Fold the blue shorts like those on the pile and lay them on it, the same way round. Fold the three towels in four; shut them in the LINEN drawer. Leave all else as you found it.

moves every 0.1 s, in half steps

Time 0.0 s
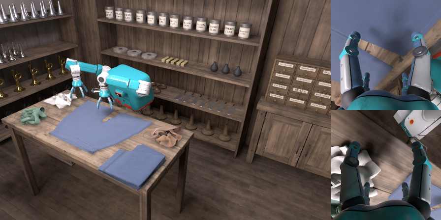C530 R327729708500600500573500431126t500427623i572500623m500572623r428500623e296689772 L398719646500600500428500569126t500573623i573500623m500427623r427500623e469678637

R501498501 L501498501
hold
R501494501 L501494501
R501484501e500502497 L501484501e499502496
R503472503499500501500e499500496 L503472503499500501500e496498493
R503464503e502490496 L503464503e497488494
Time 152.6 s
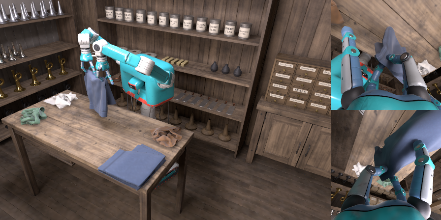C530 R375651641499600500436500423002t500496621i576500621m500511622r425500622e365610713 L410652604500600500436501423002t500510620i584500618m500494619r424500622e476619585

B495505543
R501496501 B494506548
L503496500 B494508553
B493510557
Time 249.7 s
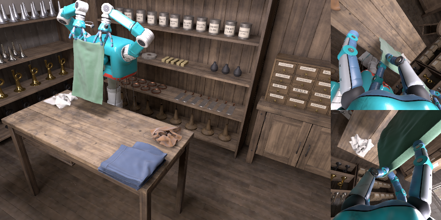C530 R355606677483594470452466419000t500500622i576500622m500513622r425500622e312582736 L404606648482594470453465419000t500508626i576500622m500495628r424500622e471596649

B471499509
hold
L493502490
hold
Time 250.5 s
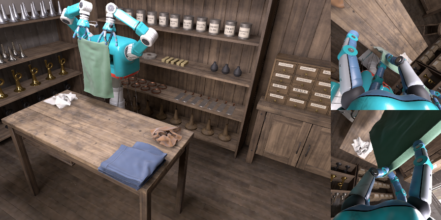C530 R359607680483594470453466418000t500500622i576500622m500513622r425500622e317582740 L408606652483594470454466418000t500508626i576500622m500495628r424500622e477596656

hold
hold
hold
B500500500
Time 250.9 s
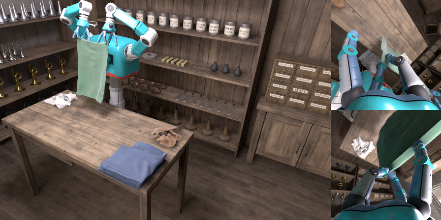C530 R359607680483594470453466418000t500500622i576500622m500513622r425500622e317582740 L408606651483594470454466418000t500508626i576500622m500495628r424500622e477596656

hold
hold
hold
hold
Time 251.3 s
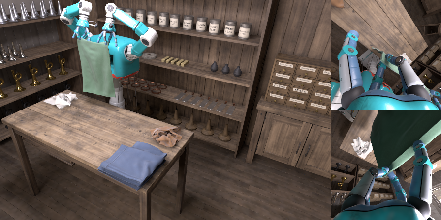C530 R358607679483594470453466418000t500500622i576500622m500513622r425500622e317582740 L408607651483594470454466418000t500508626i576500622m500495628r424500622e477596656

hold
hold
hold
hold
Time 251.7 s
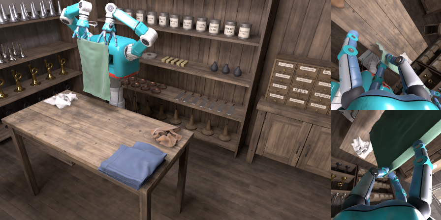C530 R358607679483594470453466418000t500500622i576500622m500513622r425500622e317582740 L408607651483594470454466418000t500508626i576500622m500495628r424500622e477596656

hold
hold
hold
hold
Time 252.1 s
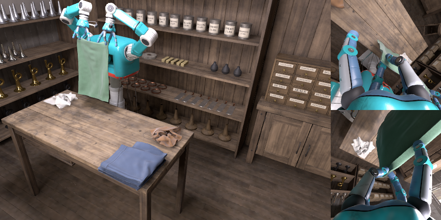C530 R358607679483594470453466418000t500500622i576500622m500513622r425500622e317582740 L408607651483594470454466418000t500508626i576500622m500495628r424500622e477596656

hold
hold
hold
hold
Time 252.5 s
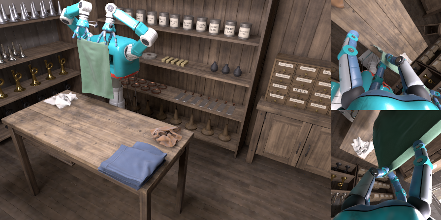C530 R358607679483594470453466418000t500500622i576500622m500513622r425500622e317582740 L408607651483594470454466418000t500508626i576500622m500495628r424500622e477596656

hold
hold
hold
hold
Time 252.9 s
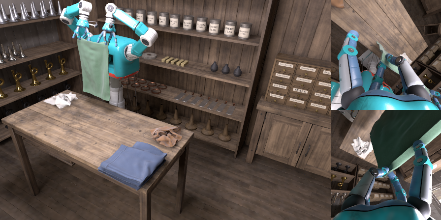C530 R358607679483594470453466418000t500500622i576500622m500513622r425500622e317582740 L408607651483594470454466418000t500508626i576500622m500495628r424500622e477596656

hold
hold
hold
hold
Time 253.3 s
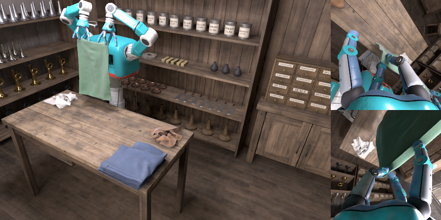C530 R358607679483594470453466418000t500500622i576500622m500513622r425500622e317582740 L408607651483594470454466418000t500508626i576500622m500495628r424500622e477596656

hold
hold
hold
hold
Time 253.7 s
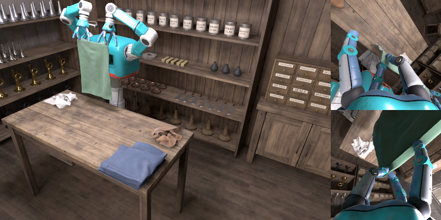C530 R358607679483594470453466418000t500500622i576500622m500513622r425500622e317582740 L408607651483594470454466418000t500508626i576500622m500495628r424500622e477596656

hold
hold
hold
hold
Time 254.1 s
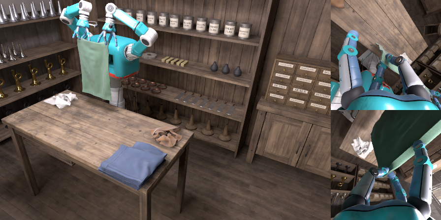C530 R358607679483594470453466418000t500500622i576500622m500513622r425500622e317582740 L408607651483594470454466418000t500508626i576500622m500495628r424500622e477596656

hold
hold
hold
hold
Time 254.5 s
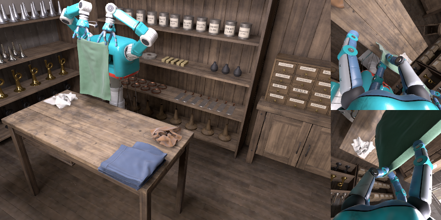C530 R358607679483594470453466418000t500500622i576500622m500513622r425500622e317582740 L408607651483594470454466418000t500508626i576500622m500495628r424500622e477596656

hold
hold
hold
hold
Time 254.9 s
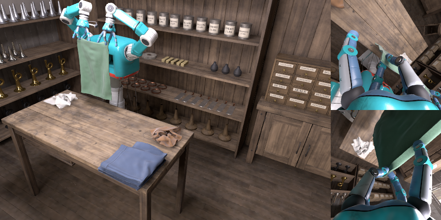C530 R358607679483594470453466418000t500500622i576500622m500513622r425500622e317582740 L408607651483594470454466418000t500508626i576500622m500495628r424500622e477596656

hold
hold
hold
hold
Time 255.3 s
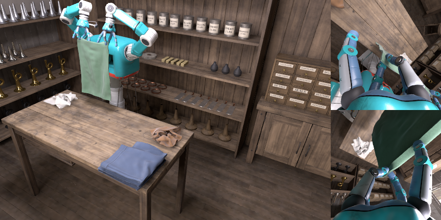C530 R358607679483594470453466418000t500500622i576500622m500513622r425500622e317582740 L408607651483594470454466418000t500508626i576500622m500495628r424500622e477596656

hold
hold
hold
hold
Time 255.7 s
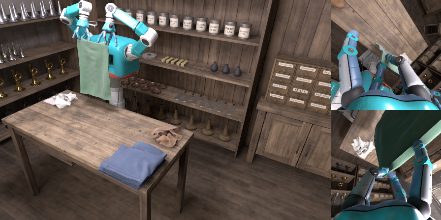C530 R358607679483594470453466418000t500500622i576500622m500513622r425500622e317582740 L408607651483594470454466418000t500508626i576500622m500495628r424500622e477596656

hold
hold
hold
hold
hold
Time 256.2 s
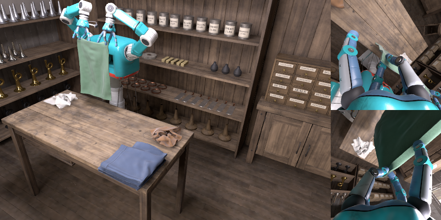C530 R358607679483594470453466418000t500500622i576500622m500513622r425500622e317582740 L408607651483594470454466418000t500508626i576500622m500495628r424500622e477596656

hold
hold
hold
hold
hold
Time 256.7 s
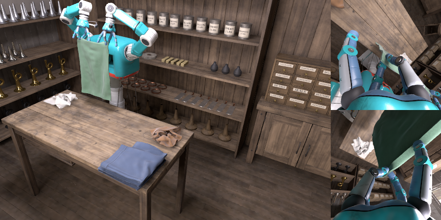C530 R358607679483594470453466418000t500500622i576500622m500513622r425500622e317582740 L408607651483594470454466418000t500508626i576500622m500495628r424500622e477596656

R501498501e497506494
Re496514487
Re495520483
R500500500 L501500501
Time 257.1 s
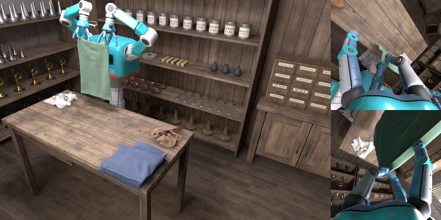C530 R358607679483594471453466418000t500500622i576500622m500513622r425500622e316584738 L408607651483594470454466418000t500508626i576500622m500495628r424500622e477596656

R501506501 L500506500501500499500
R501516501501500499500 L500514500503500497500
R500524500504500499500 L500524500506500497500
R499532499504500499500 L499532499506500497500
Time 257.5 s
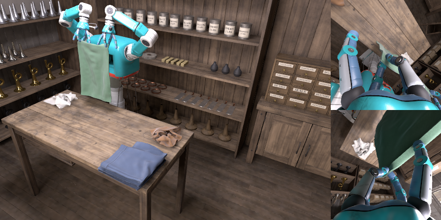C530 R358611679484595472453468418000t500500622i576500622m500513622r425500622e315586737 L408611651485595473453469417000t500508626i576500622m500495628r424500622e478597656

R499538499506500497500 L500536497507500496500
R499540499506500497500 L500540497507500496500
R499542499504500496500 L497540497507500496500
R500542497504500496500 L497540494507500496500
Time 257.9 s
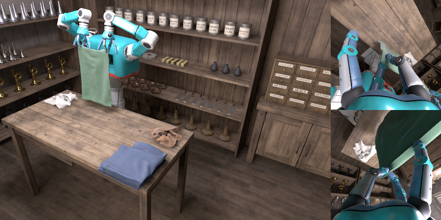C530 R358621678486596476452472417000t500500622i576500622m500513622r425500622e311591734 L408620650488597478452475416000t500508625i576500622m500495628r424500622e479600655

R497542494 L495540491507500496500
R495540489503500497500 L492536486506500497500
R492538486 L491534481506500497500
R488534481 L487532477
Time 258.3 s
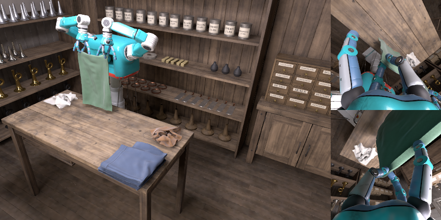C530 R356630675488597478452475416000t500500622i576500622m500513622r425500622e308596732 L406629646490598483452480415000t500508625i576500622m500494628r424500622e478603653

R487530477 L485528475501500499500
R484528474497500500500 L485526473501500499500
R484528474496500498500 L485526473
R484528474496500498500 L485526473503500500500
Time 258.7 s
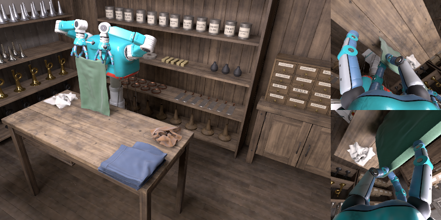C530 R353637669489596476452473417000t500500622i576500622m500513622r425500622e306601730 L402635640491598484451482415000t500508625i576500622m500494628r424500622e476605650

R484526471496500501500 L485528473
R484526471496500501500 L485528473
R485528473 L485526473e487504493
R485528475496500501500 L485526473
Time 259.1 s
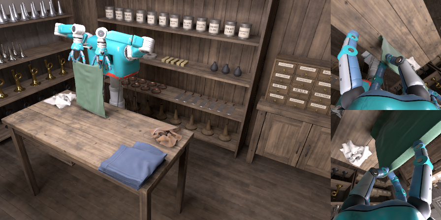C530 R349643663488596474452471417000t500500622i576500622m500513622r425500622e305605728 L398642634491598485451483414000t500508625i576500622m500494628r424500622e474607648

R485528475496500501500 L485526475500500500500
R485528475496500501500 L487528474
R484530474496500501500 L487528474
R484528474496500501500 L485528475500500500500
